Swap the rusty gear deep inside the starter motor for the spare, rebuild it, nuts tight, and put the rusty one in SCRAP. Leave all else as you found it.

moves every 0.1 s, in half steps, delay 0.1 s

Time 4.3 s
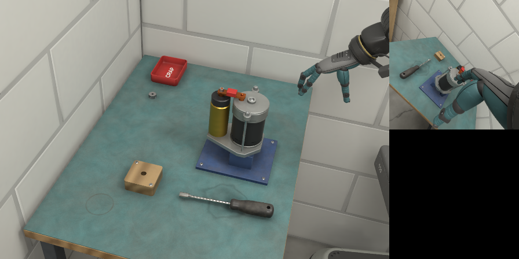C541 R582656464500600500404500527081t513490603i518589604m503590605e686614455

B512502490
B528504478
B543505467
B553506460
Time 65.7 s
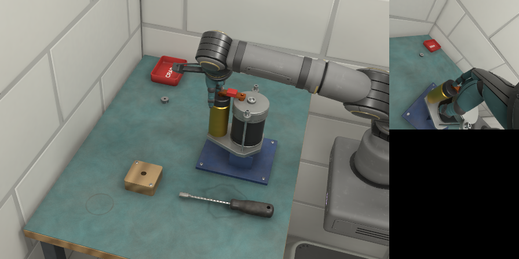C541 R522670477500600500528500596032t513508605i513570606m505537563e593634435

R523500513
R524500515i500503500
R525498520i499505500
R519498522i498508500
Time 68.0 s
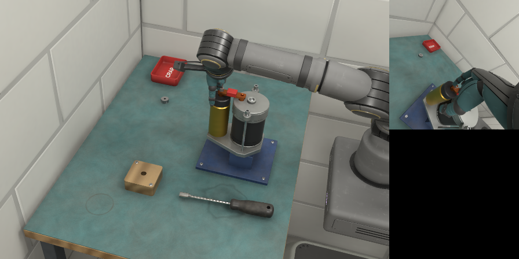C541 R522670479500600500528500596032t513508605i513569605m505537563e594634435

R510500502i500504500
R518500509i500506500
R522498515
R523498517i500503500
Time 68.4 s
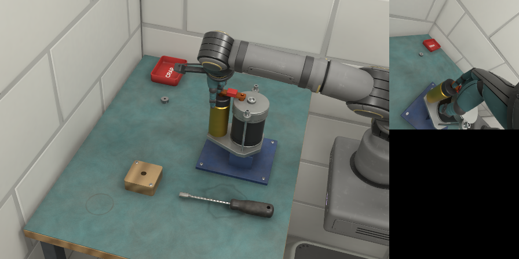C541 R523670478500600500528500596031t513508605i513567605m505537563e595633435

R522498521i499506501
R518500522i499509501
R509500521i498513501
R502500518i498517500
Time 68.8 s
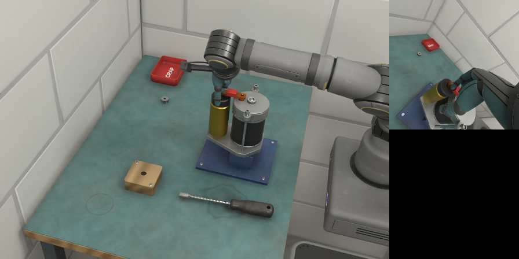C541 R526670479500600500527500596027t513508605i514559605m505537563e598631435

R491500512i498521500
R483500506i499523499
R475500499i500524499
R472502494i501519498
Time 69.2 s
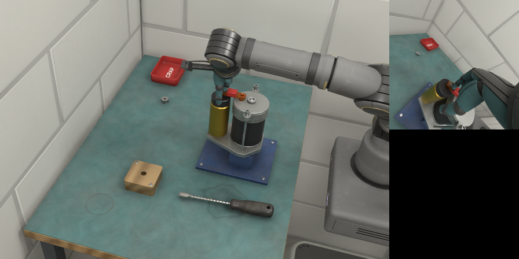C541 R526669480500600500528500596030t513508605i511566605m505537563e597631435

R478500485i502503500
R487500484i501491501
R493498489i501488502
R502498494i500486501
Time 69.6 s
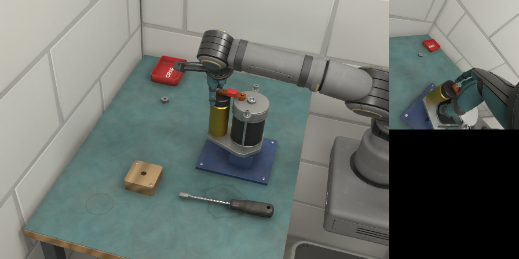C541 R523670479500600500528500596039t513508605i513582604m505537563e594633436

R511500500i499488501
R518500509i499492500
R522500515i500499500
R523498519i500503500
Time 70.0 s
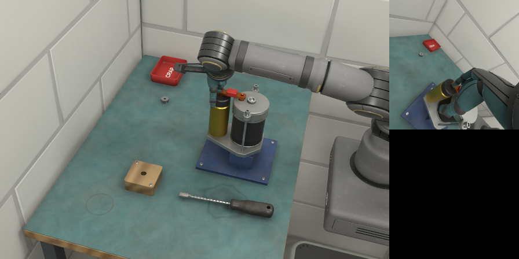C541 R523670478500600500528500596031t513508605i513567606m505537563e595633435

R522498521i499506500
R518500522i499510500
R509500521i498513500
R501500515i498517500
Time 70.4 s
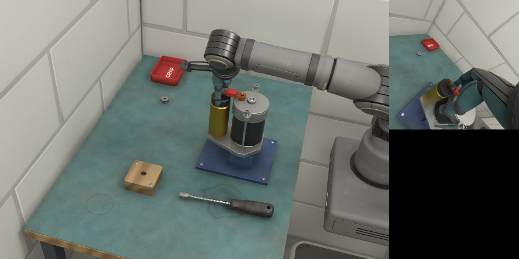C541 R526670479500600500528500596027t513508605i514559605m505537563e597631435

R489500511i499520500
R480500503i500520500
R475502493
R478500485i501497501
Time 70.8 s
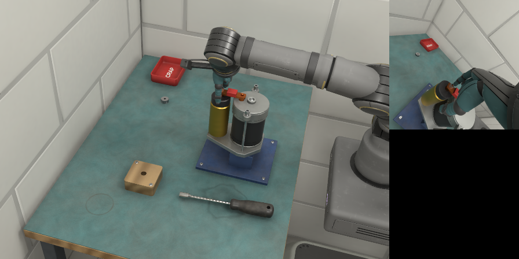C541 R526670481500600500528500596035t513508605i512576605m505537563e596631435

R480500484i501492501
R486498486i501491501
R494498487i500490500
R501498492i500489500
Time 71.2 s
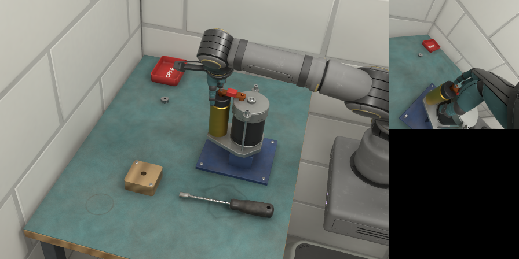C541 R522669479500600500528500596037t513508605i513578605m505537563e594633436

R511500500i499493500
R518500509i500499500
R522500515i500502500
R523498517i500504500
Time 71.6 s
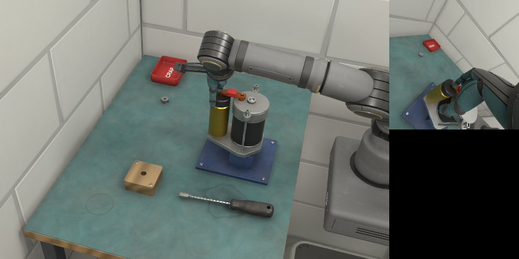C541 R523670478500600500528500596031t513508605i513567605m505537563e595633435

R522498521i499506500
R518500522i498510500e513486505
R509500521i498514500
R500500517i498518500
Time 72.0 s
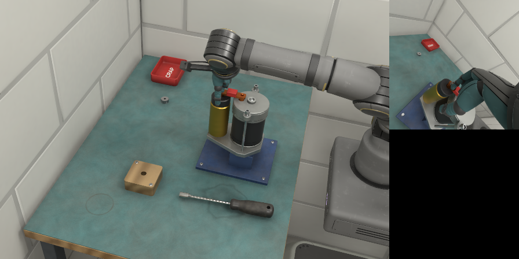C541 R526669479500600500528500596027t513508605i514559604m505537563e597631434

R491500512i498521500
R480500503i500519500
R476500491i501505500
R478500485i501494501
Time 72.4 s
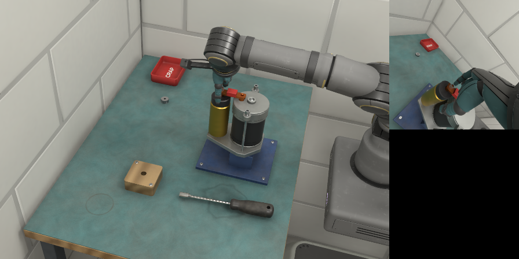C541 R526669481500600500528500596036t513508605i511578605m505537563e597631436

R480500484i501491501
R486500486i501491501
R492498486i501490500
R504498491i500489500
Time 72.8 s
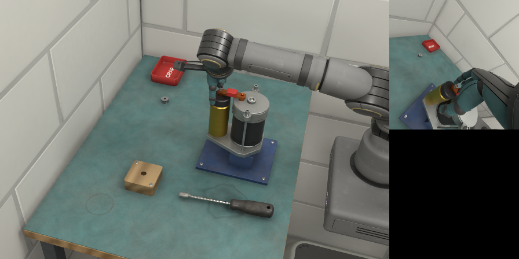C541 R522669479500600500528500596036t513508605i513578605m505537563e594633436

R513498500
R518500509i499500500
R520500514i500503500
R522500517
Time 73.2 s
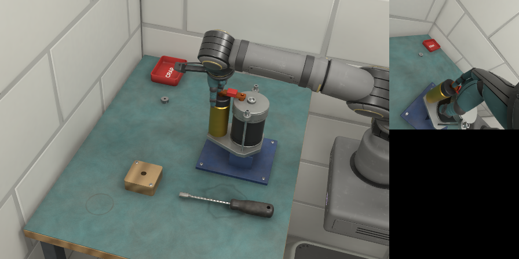C541 R523669478500600500528500596031t513508605i513567605m505537563e595633435

R522500521i499506500
R519500522i499510500
R511500521i498513501
R502500518i498517501
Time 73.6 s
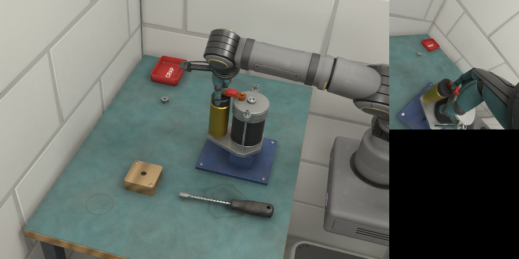C541 R526669479500600500528500596027t513508605i514559604m505537563e597631435

R489500511i498521501
R480500503i500518499
R476500489i501503499
R478498485i501494500
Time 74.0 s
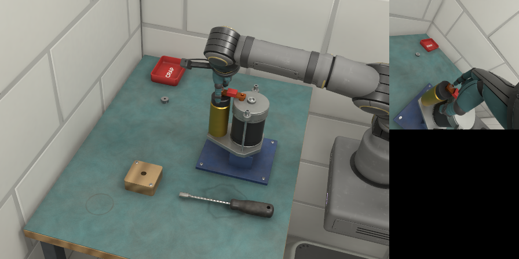C541 R526669481500600500528500596036t513508605i512578605m505537563e596631435

R480500484i501492501
R486500486i501491501
R492500486i501489501
R501500492i500488500
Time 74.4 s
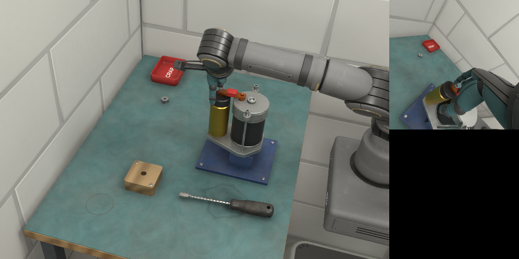C541 R522669479500600500528500596037t513508605i513578605m505537563e594633436

R511498500i499494500
R518498509i499501500
R522500515
R523500517i500504500
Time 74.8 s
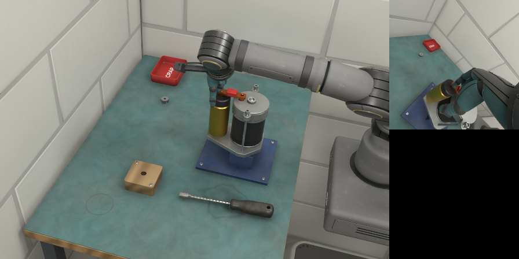C541 R523669478500600500528500596031t513508605i513567605m505537563e595633435

R522500521i500506500
R518500522i499510500
R509500521i499514500
R500500517i498518500
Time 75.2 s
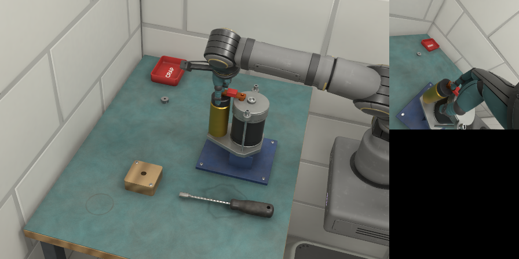C541 R526669479500600500528500596027t513508605i514559605m505537563e597631434

R491500512i498521500
R485500507i499521499
R485502501i501513499
Ri501497500
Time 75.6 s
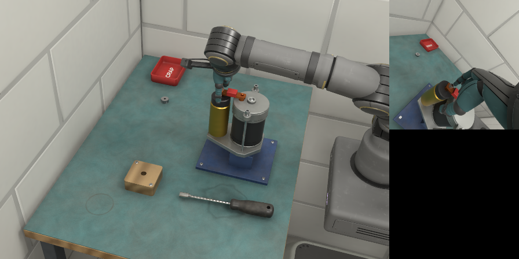C541 R526669481500600500528500596036t513508605i511577605m505537563e596631435

Ri501491501
hold
Ri501494501
Ri501494501
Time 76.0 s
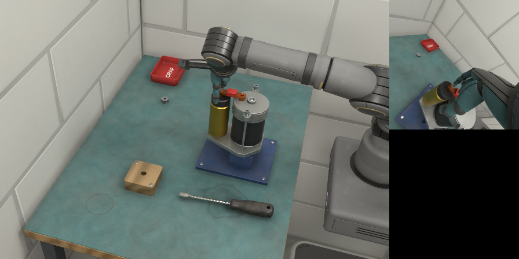C541 R525669481500600500528500596035t513508605i512576605m505537563e596632435

Ri501493500
Ri500492500
Ri500492500
R498500499i500491500
R493500495
R485500488i501490500
R481500482
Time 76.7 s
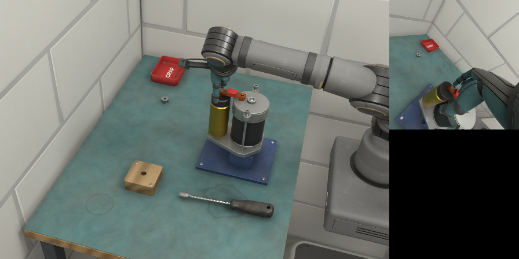C541 R525669481500600500528500596034t513508605i513574605m505537563e596632435

R482500480i500489500
R490500481i499488500
R500500489i499494500
R507500498i500504500
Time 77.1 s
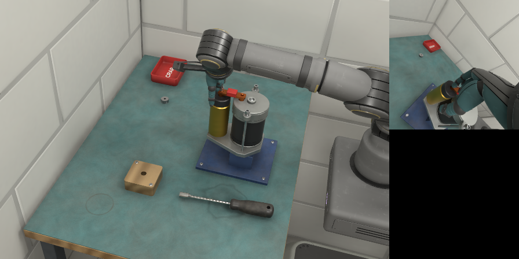C541 R522669478500600500528500596030t513508605i513565605m505537563e593634435

R515500506i500507500e515488501
R519498511
R522498517
R523498519i499504500
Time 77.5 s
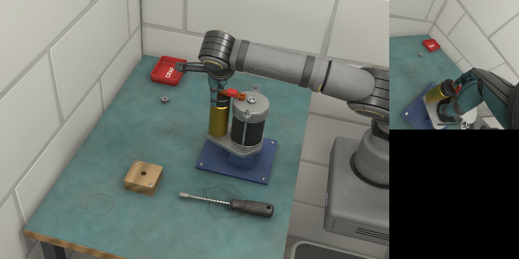C541 R524669478500600500528500596031t513508605i513567605m505537563e595632435

R521500523i499507500
R516500521i498511500
R506500519i498515500
R497500514i498519500
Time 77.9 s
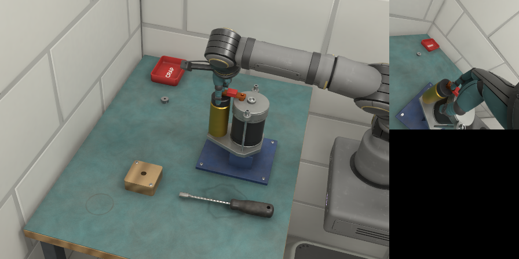C541 R526669479500600500527500596026t513508605i514558604m505537563e598631435

R486500508i498522500
R478502500i500519499
R476500489i501502500
R478498483i501493501
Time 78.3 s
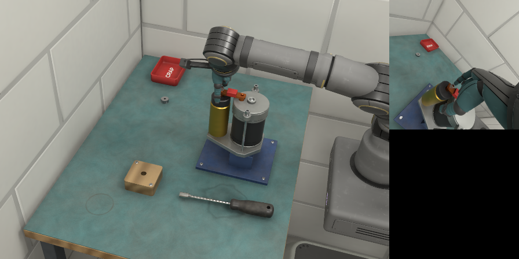C541 R525669481500600500528500596037t513508605i511579604m505537563e596631436

R482498485i501491501
R490500488i501491501
R498500489i500490501
R508498497i499494500
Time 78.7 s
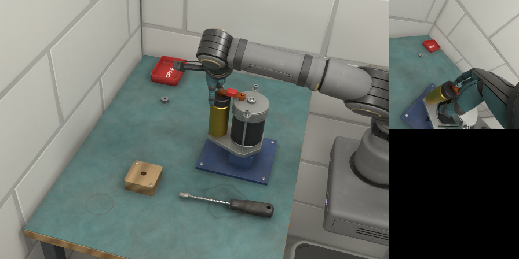C541 R522669478500600500528500596034t513508605i513574605m505537563e594633436

R513500505i500499500
R519500511
R523500517i500502500
R523500519i499504500
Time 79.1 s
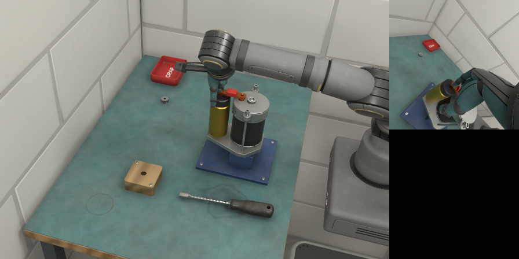C541 R524669478500600500528500596031t513508605i513567605m505537563e595633435

R521500523i499507500
R513500522i499511500
R503500520i499514500
R491500512i500514500
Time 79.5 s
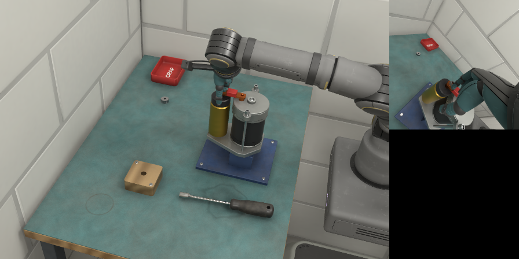C541 R527669480500600500528500596029t513508605i513563605m505537563e598631435

R485500499i500504500
R487500495i501497500
Ri500495500
hold
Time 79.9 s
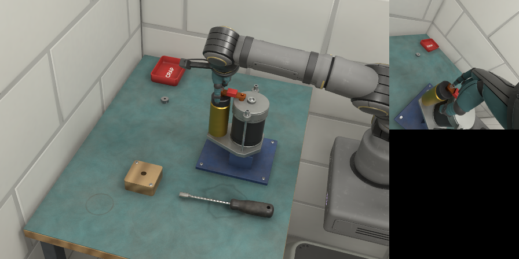C541 R525669481500600500528500596035t513508605i512575605m505537563e596632435

Ri500495500
hold
Ri501494500
Ri501493500
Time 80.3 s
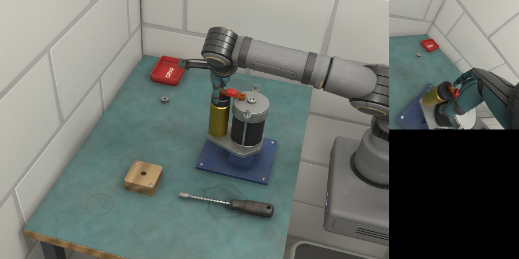C541 R525669481500600500528500596035t513508605i512574605m505537563e596632436

Ri500493500
Ri500492500
hold
Ri500491500
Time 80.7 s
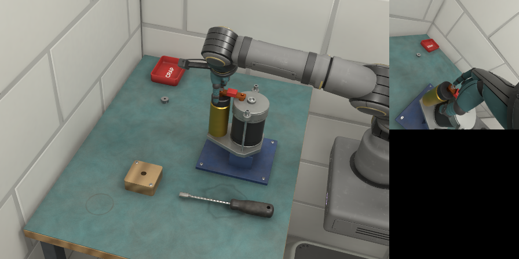C541 R525669481500600500528500596034t513508605i513573605m505537563e596632436

R500498500
R502498505i500491500
R503494510i500491500
R503488510i500491500
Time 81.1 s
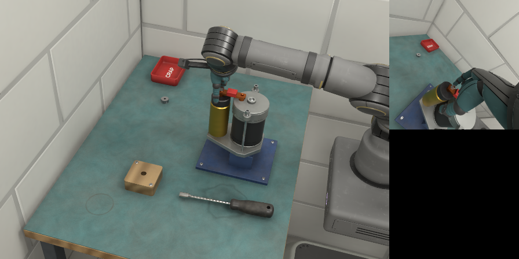C541 R525669481500600500528500596034t513508605i513572605m505537563e596632436

R502482507
R501484503
hold
Ri500503500
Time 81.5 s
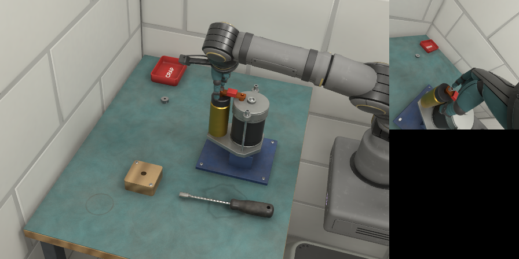C541 R525667482500600500528500596030t513508605i513565605m505537563e596631436

Ri500506500
hold
hold
Ri500502500
